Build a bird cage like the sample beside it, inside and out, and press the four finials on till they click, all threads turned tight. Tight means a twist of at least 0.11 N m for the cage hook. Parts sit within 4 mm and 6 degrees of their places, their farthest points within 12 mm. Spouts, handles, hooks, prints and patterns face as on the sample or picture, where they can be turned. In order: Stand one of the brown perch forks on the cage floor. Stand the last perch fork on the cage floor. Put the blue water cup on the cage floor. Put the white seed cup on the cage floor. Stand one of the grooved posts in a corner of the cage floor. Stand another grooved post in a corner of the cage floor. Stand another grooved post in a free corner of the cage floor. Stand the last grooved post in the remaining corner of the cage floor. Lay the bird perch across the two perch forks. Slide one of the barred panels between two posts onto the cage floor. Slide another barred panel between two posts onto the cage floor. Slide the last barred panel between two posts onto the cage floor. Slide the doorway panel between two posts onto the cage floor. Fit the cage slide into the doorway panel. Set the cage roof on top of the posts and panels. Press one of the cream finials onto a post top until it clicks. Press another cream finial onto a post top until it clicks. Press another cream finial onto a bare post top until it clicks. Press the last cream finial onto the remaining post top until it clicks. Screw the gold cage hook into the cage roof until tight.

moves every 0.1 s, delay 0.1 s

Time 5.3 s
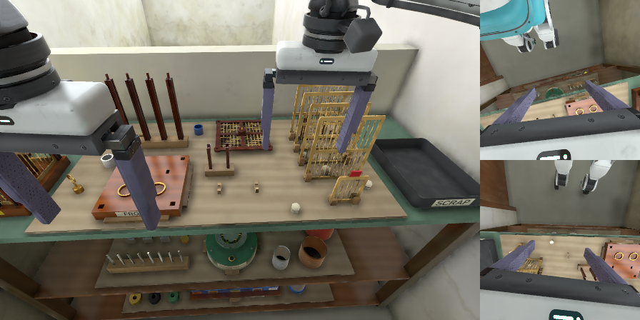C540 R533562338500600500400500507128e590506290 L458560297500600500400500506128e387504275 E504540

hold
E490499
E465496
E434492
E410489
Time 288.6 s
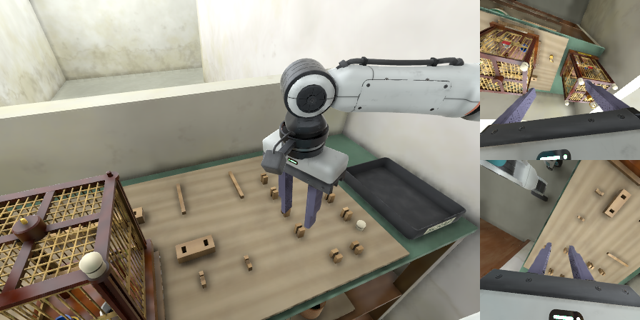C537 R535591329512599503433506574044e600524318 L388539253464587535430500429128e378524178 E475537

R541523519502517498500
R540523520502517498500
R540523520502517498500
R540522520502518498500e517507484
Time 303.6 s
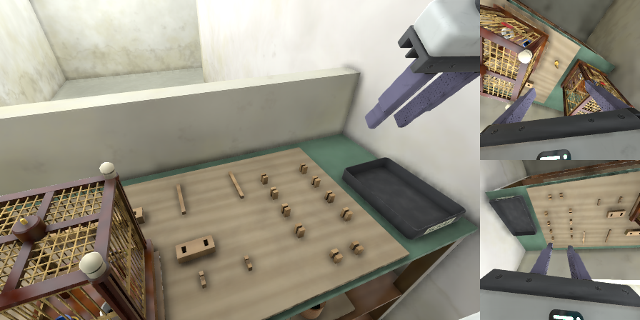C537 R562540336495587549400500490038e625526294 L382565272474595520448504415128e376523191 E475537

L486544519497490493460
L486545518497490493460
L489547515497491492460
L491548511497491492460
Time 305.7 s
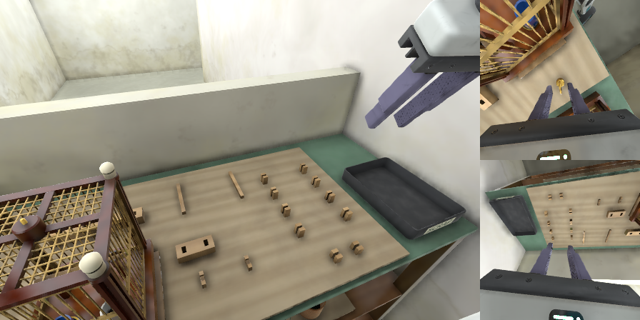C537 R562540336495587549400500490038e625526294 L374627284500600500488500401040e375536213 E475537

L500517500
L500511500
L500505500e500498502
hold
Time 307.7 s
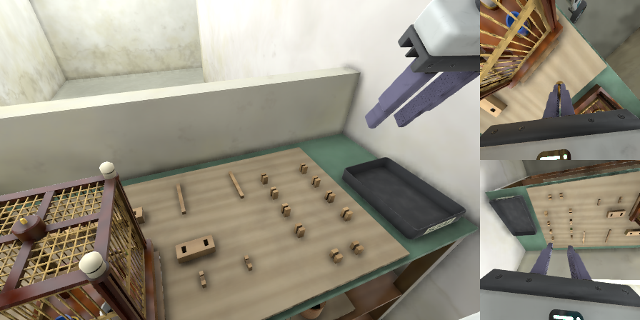C537 R562540336495587549400500490038e625526294 L374620284500600501467501405005e375534212 E475537

L500471500499518500500
L500471501500518500500e501487498
L500471500500518500500e501487498
L501470499500518500500
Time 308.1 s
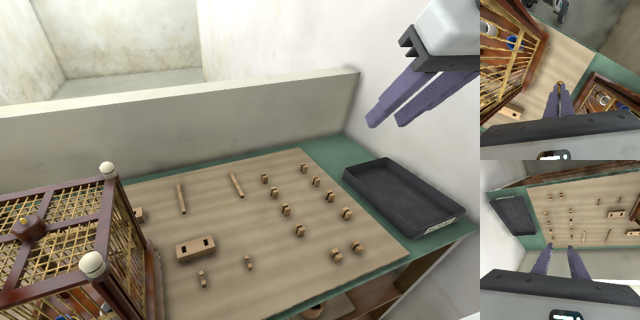C537 R562539336495587549400500490038e625526294 L374607284500600500442500418005e375529210 E475537

L500471500500518500500
L500471500500518500500
L500471500499517501500
L500471500499517501500
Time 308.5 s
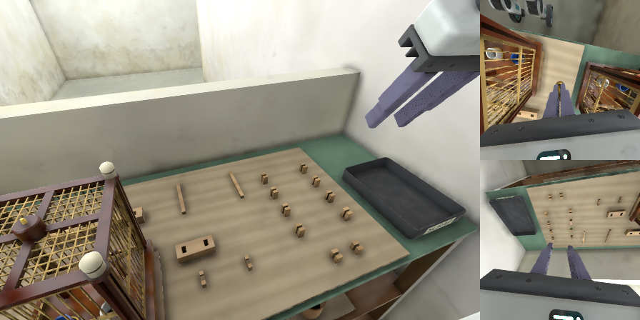C537 R562540336495587549400500490038e625526294 L374594284500600500422500438005e375526209 E475537

L500471500500518500500
L500471500500518500500
L501471500500518500500
L502471501500518500500
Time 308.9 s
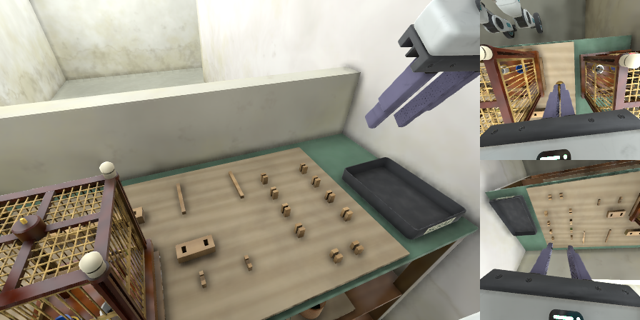C537 R562540336495587549400500490038e625526295 L374581284500600500408500462005e376523209 E475537

L503471501500518500500e503487505
L505471502499518500500
L507472503499518500500
L510474505500518500500
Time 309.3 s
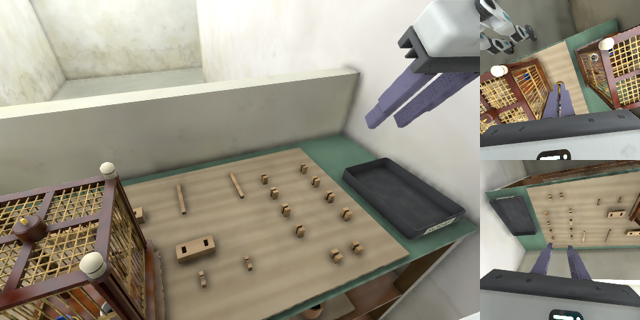C537 R562540336495587549400500490038e625526294 L376568285500600500401500489005e377518211 E475537

L512475506500518500500
L516477507500518500500
L519480509500518500500
L521483510500518501500
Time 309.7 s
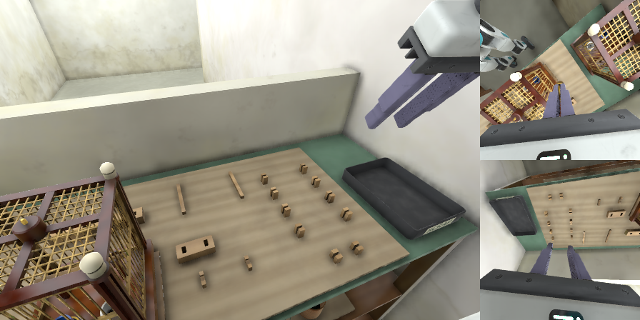C537 R562540336495587549400500490038e625526294 L382557288500600500402500518005e379514216 E475537

L522485510500517500500e507489512
L524487510500517500500
L525489511500518500500
L526492511500518500500e509488512
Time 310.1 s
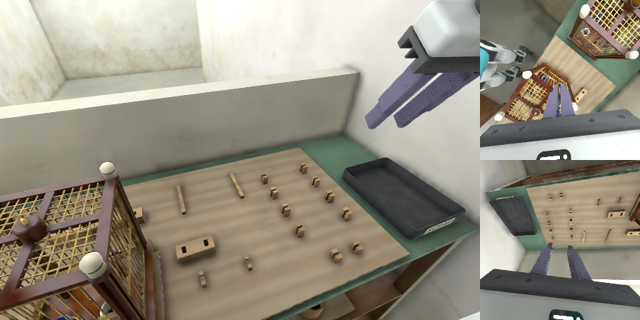C537 R562540336495587549400500490038e625526294 L392551292499600500410499544005e382509222 E475537

L526494510500518500500e510486510
L527495510500518499500e509491511
L528497510500518499500e508495514
L527499511500518500500e508497514
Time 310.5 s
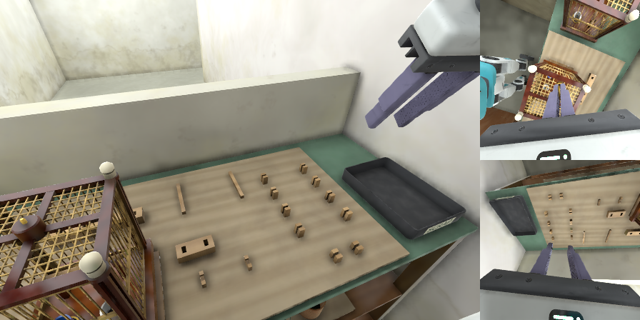C537 R562540336495587549400500490038e625526295 L404548297500600500426500567005e386504227 E475537

L527501510500518500500e508498515
L528503510500518500500e507500514
L527504510501517500500e507500514
L524505508500515499500e507500512
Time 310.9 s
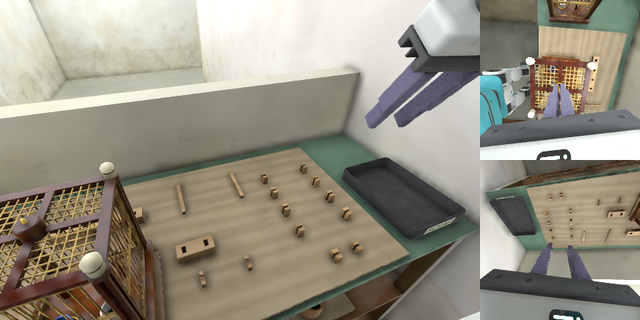C537 R562540336495587549400500490038e625526294 L416549302499600500448500585005e389503234 E475537

L520506506500513499500
L515504505500510500500
L509502504500506500500
L504501502
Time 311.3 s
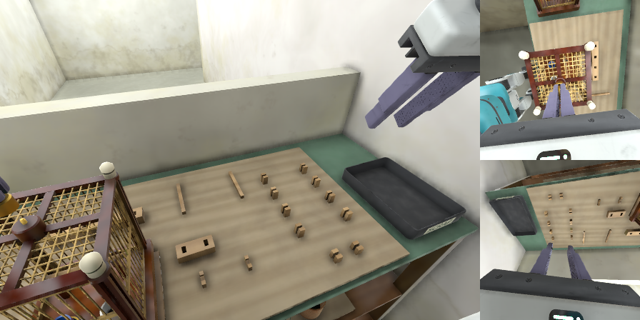C537 R562540336495587549400500490038e625526294 L424551304500600500464500593005e392503239 E475537

hold
hold
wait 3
L500500500500501500500
hold
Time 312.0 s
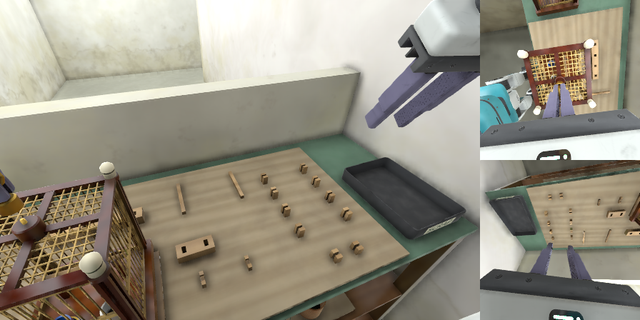C537 R562540336495587549400500490038e625526294 L425551305500600500465500593005e393504240 E475537

hold
L500505500
L500510500500500501500
L500511500
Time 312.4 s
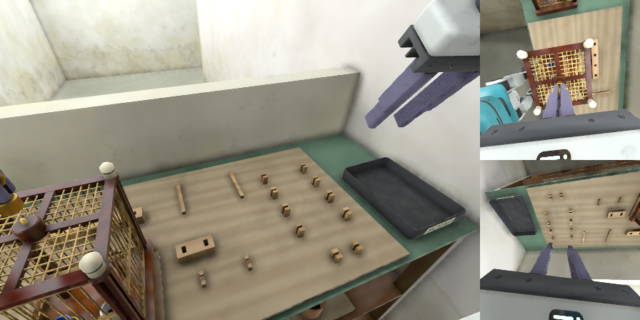C537 R562540336495587549400500490038e625526294 L425552305500600500465500594005e392504240 E475537

L500510500
L500508500
L499506500
L500505500
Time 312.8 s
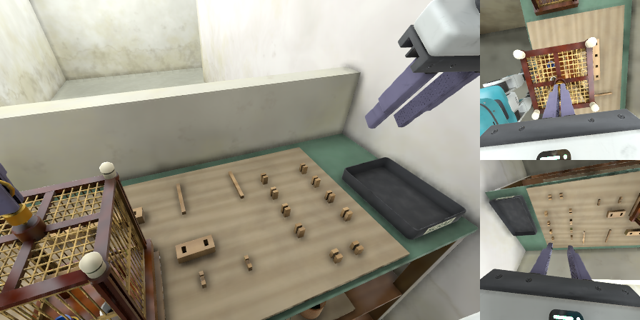C537 R562540336495587549400500490038e625526294 L425557305499600500465500594005e391506240 E475537

L500504500
L500502500
hold
hold
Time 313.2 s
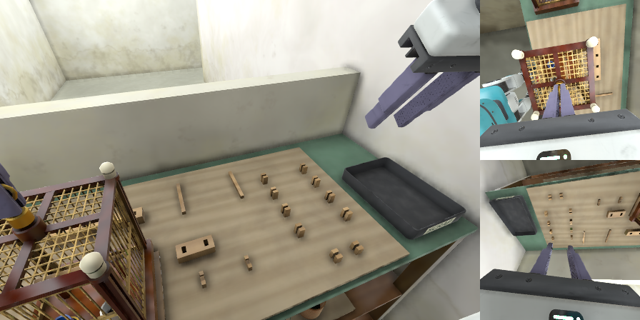C537 R562540336495587549400500490038e625526294 L425558305500600500465500594005e391507240 E475537

hold
L500501500
L500500499500503500500
L500500499500518500500e499500499
L500500500500535500500
L500500500500543500500
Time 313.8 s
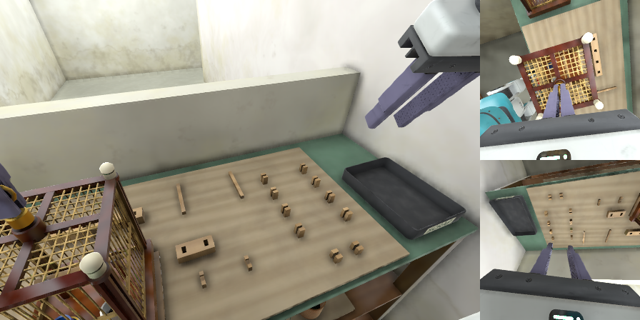C537 R562540336495587549400500490038e625526294 L425558305500600500484500599005e391507240 E475537

L500500500500542500500e499505501
L500500500500492500500
hold
hold
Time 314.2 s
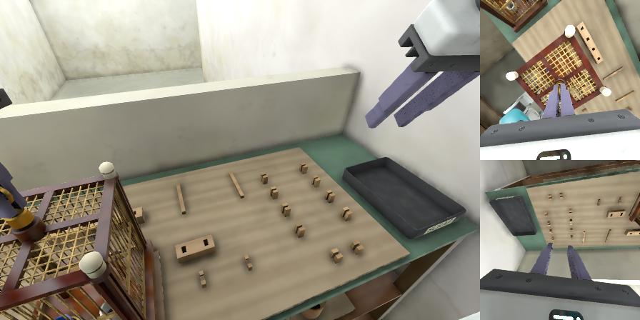C537 R562539336495587549400500490038e625526294 L425558305500600500504500600005e390508240 E475537

hold
hold
L500500500500503500500
L500501501500506500500
L500501501500508500500
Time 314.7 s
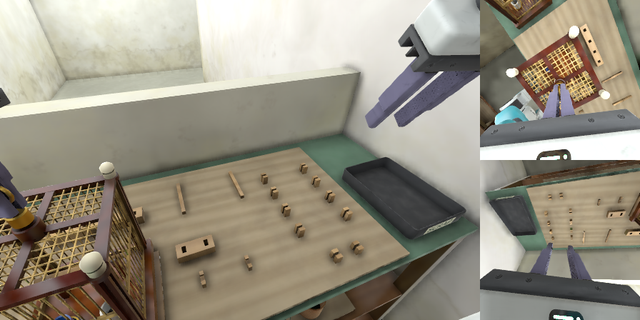C537 R562539336495587549400500490038e625526295 L425558305500600500504500600005e391508240 E475537

L500501500500509500500
L500501500500512500500
L500501500500517500500
L500501500500529500500
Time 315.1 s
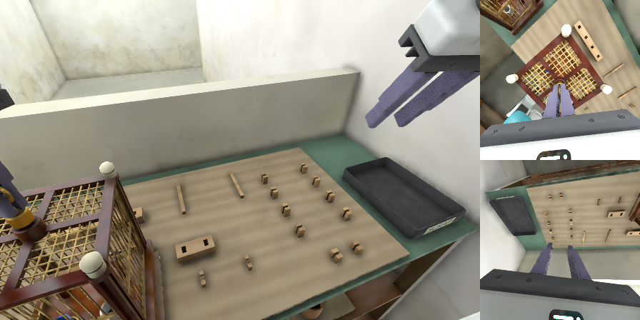C537 R562539336495587549400500490038e625526295 L425558305500600500519500598005e390509241 E475537

L500501500500540500500e498504501
L500501500500545500500
L500501500500546500500
L500500500500546500500e501497499
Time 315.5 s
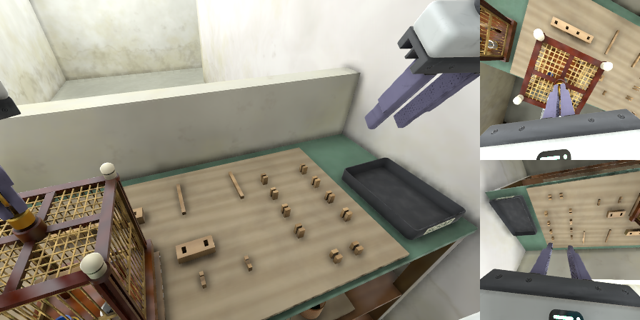C537 R562540336495587549400500490038e625526294 L425559305500600500568500573005e390512241 E475537

L500500500500543500500e501493497
L500500500500527500500
hold
hold
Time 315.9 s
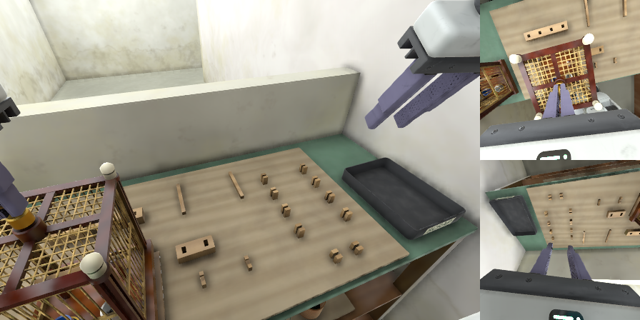C537 R562540336495587549400500490038e625526294 L425559305500600500597500526005e390511241 E475537

hold
L500501500500500500540
L500501500500500500540
L500501500500500500540
L500500500500500500533
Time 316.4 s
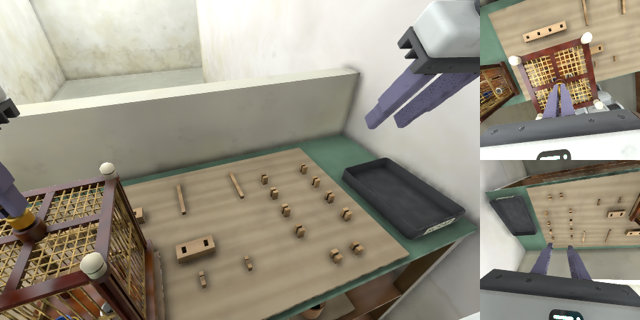C537 R562540336495587549400500490038e625526294 L425559305500600500597500523015e390511241 E475537

hold
hold
hold
L500499500
L500499500500488500500
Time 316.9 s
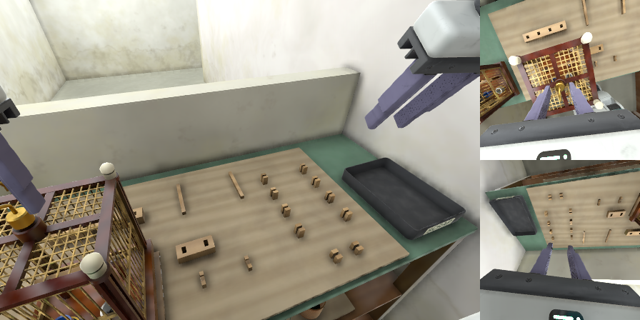C537 R562540336495587549400500490038e625526294 L425559305500600500597500523048e390511241 E475537

L500499500500467500500e502494499
L500500500500454500500
L500500500500450500500e502492497
L500500500500449500500
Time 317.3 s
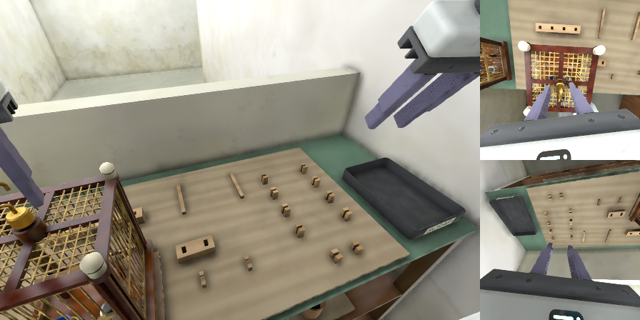C537 R562540336495587549400500490038e625526294 L425558305500600500579500561048e390509241 E475537

L500499500500449500500
L500500500500449500500e502492497
L500500500500449500500
L500500500500449500500
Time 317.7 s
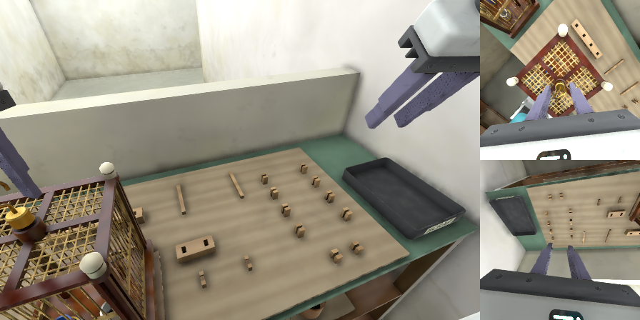C537 R562540336495587549400500490038e625526294 L425558305500600500513500599048e391506239 E475537

L500500500500449500500e502492496
L500500500500450500500
L500500500500450500500e503491496
L500500500500449500500
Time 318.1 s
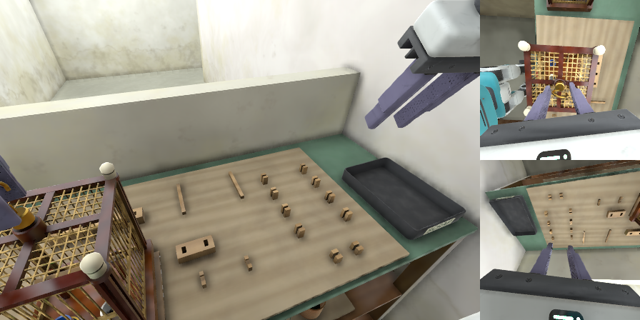C537 R562540336495587549400500490038e625526294 L425558305500600500439500579048e392503238 E475537

L500500500501449500500
L500500500500449500500e504490496
L500500500500449499500
L500500500500461500500
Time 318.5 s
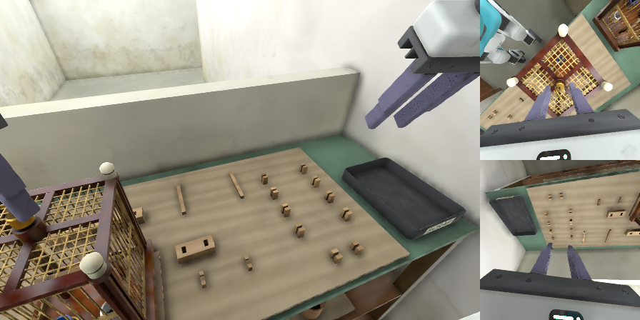C537 R562540336495587549400500490038e625526294 L425558305500600500401500513048e394499237 E475537

L500500500500482500500
hold
hold
L500500500500500500460
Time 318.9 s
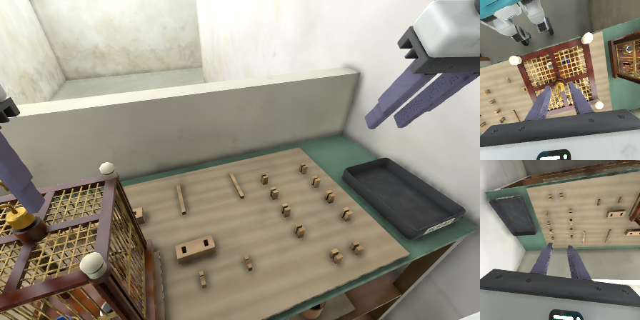C537 R562540336495587549400500490038e625526294 L425558305500600500403500477048e394497236 E475537

L500500500500500500460
L500500500500500500460
hold
L500500500500500500469
hold
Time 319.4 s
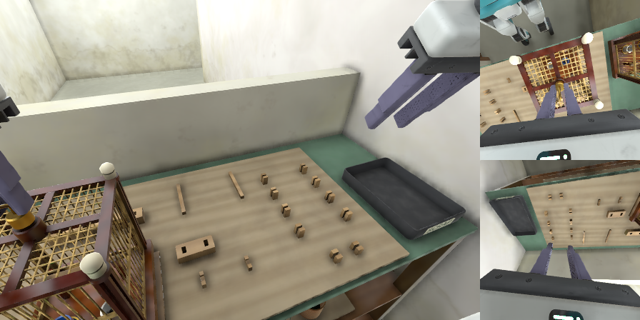C537 R562540336495587549400500490038e625526294 L425558305500600500403500477021e394497236 E475537

hold
hold
hold
hold
L500500500500512500500
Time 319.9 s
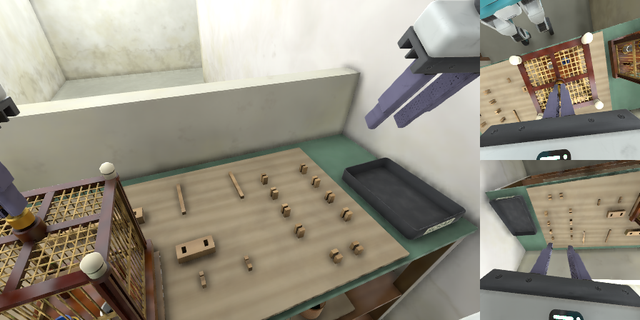C537 R562540336495587549400500490038e625526294 L425558305500600500403500477005e394497236 E475537

L500500500500533500500e498504501
L500500500500547500500
L500500500500550500500
L500500500500550500500e497507502
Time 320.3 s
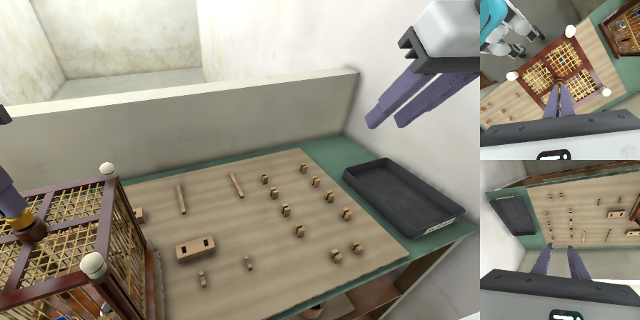C537 R562540336495587549400500490038e625526294 L425558305500600500402500520005e393499237 E475537

L500500500500551500500
L500500500500551500500
L500500500500551500500e498507503
L500500500500551500500
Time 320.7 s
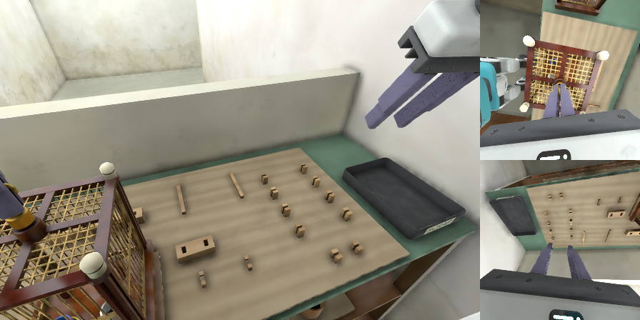C537 R562540336495587549400500490038e625526294 L425558305500600500445500583005e392504238 E475537

L500500500500551500500
L500500500500551500500e498506502
L500500500500551500500
L500500500500551500500
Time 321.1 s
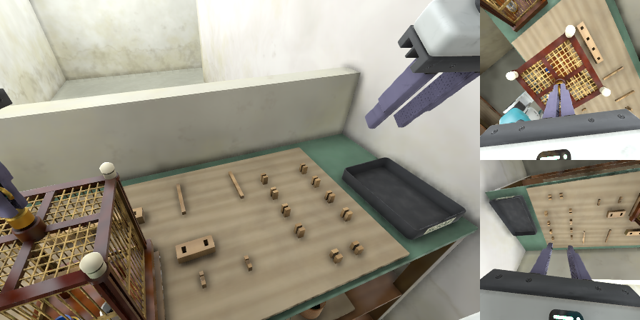C537 R562540336495587549400500490038e625526294 L425558305500600500520500598005e391506239 E475537

L500500500500551500500e499506503
L500500500500551500500
L500500500500551500500
L500500500500539500540e499503501
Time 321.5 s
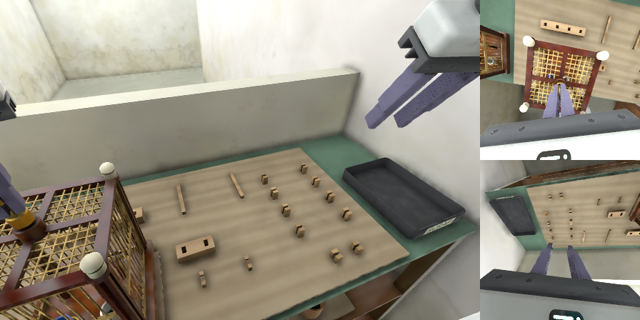C537 R562540336495587549400500490038e625526294 L425558305500600500583500555005e390510241 E475537

L500500500500518500540
L500500500500504500540
L500500500500500500540
hold
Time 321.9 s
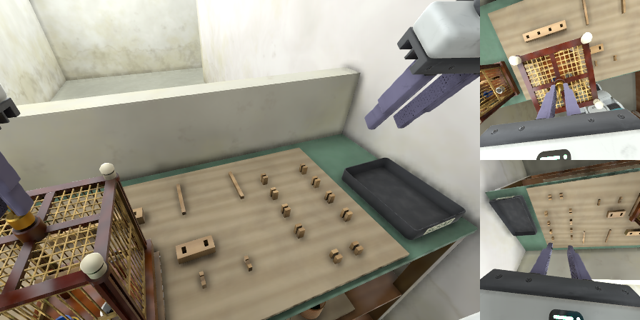C537 R562540336495587549400500490038e625526294 L425559305500600500597500522030e390511241 E475537

hold
L500499500500488500500
L500500500501467500500
L500500500501454500500e501494497
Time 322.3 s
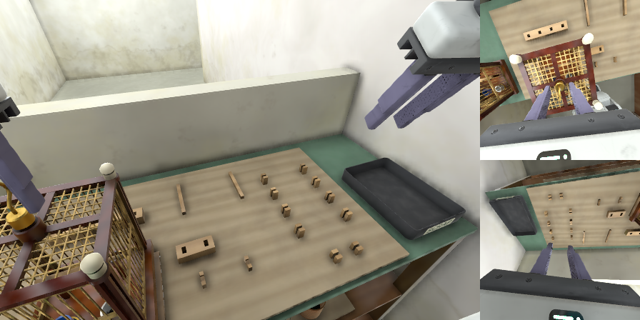C537 R562540336495587549400500490038e625526294 L425559305500600500595500530048e390511241 E475537

L500500500500450500500
L501500500500449500500e503492498
L500500500500449500500
L500500500500449500500
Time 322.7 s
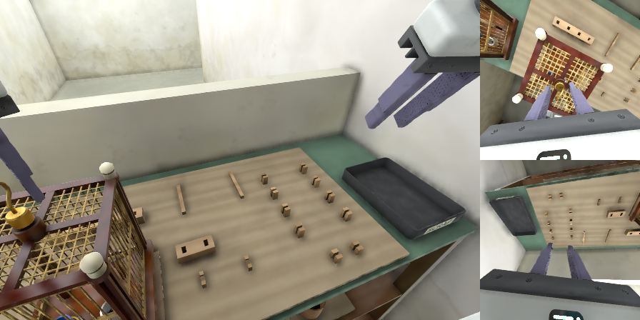C537 R562540336495587549400500490038e625526294 L425558305500600500550500587048e391508240 E475537

L500500500500449499500e502491497
L500500500500449499500
L500499499500449500500
L500500500500450500500e503491497
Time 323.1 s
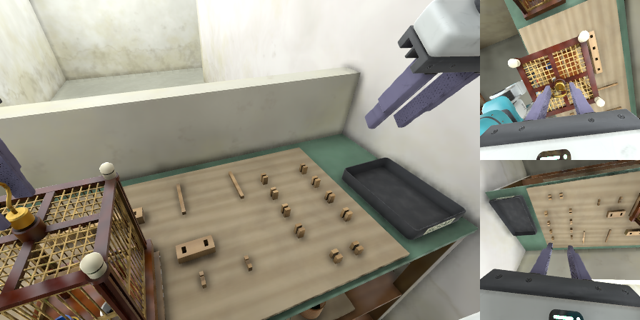C537 R562540336495587549400500490038e625526294 L425558305500600500474500596048e391505239 E475537

L500500500500450500500
L500500500500449500500
L500500500500449500500e504491497
L500500500500449500500
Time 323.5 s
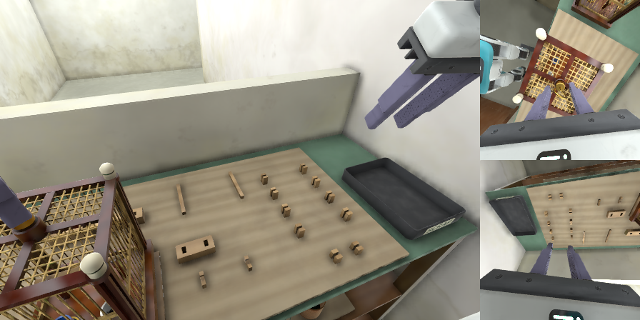C537 R562540336495587549400500490038e625526294 L425559305500600500413500550048e393501238 E475537

L501500500500449500500e505490497
L500500500500461499500
L500499500500482499500
L499500500500496500500
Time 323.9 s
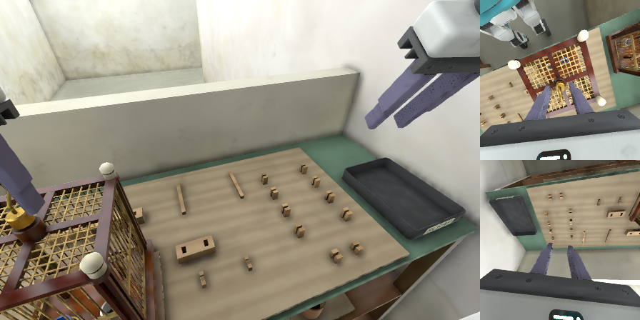C537 R562540336495587549400500490038e625526294 L425558305500600500402500481048e394497236 E475537

L500500500
L501500500500500500460
L500500500500500500460
L500500500500501500460
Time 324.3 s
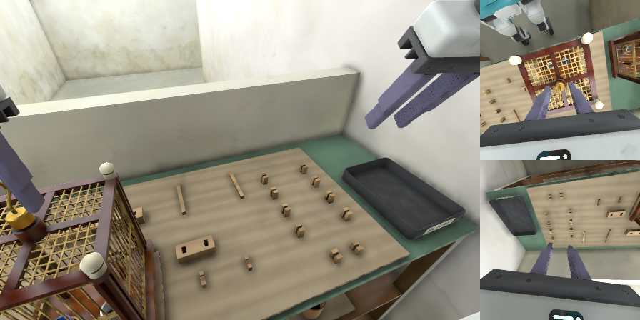C537 R562540336495587549400500490038e625526294 L425558305500600500403500477048e394497236 E475537

hold
L500500500500500500460
L500500500500500500475
hold
